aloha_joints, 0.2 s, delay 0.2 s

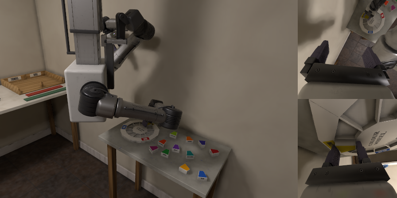R joints 76 0 -106 95 -90 58 -40, 337 157 820, -27 28 -92, -73 -69 0, 47. L joints 134 -14 43 137 40 111 -164, 130 374 1297, 50 -4 -87, -39 -90 -18, 94. Torso joints 465. Base. Camera 181 -1030 1534, 12 91 -41, 99 -11 5
[2.340, -0.241, 0.758, 2.384, 0.691, 1.944, -2.862, 1.00, 1.333, 0.006, -1.846, 1.667, -1.579, 1.007, -0.706, 0.50, 0.465, 0.000, 0.000, 0.000]

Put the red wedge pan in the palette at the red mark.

[2.340, -0.241, 0.758, 2.384, 0.691, 1.944, -2.862, 1.00, 1.338, 0.006, -1.842, 1.671, -1.576, 1.011, -0.703, 0.62, 0.465, 0.000, 0.000, 0.000]
